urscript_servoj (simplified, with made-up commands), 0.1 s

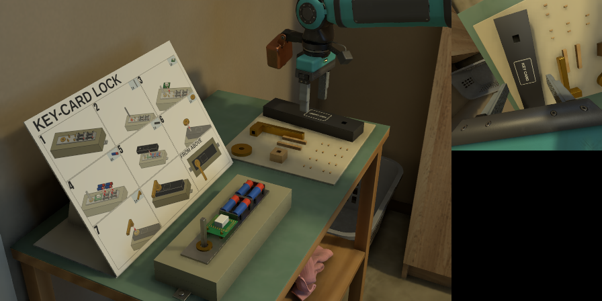R joints 20 6 97 1 77 -8, 673 -224 71, 0 1 -100, 22 98 1, 78. Camera 322 1074 701, 36 -79 -50, -92 -40 -2
servoj([0.3554, 0.1001, 1.6983, 0.0137, 1.3435, -0.1378])
rq_move(75)

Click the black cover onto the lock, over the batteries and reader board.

servoj([0.3537, 0.1017, 1.7042, 0.0018, 1.3335, -0.1394])
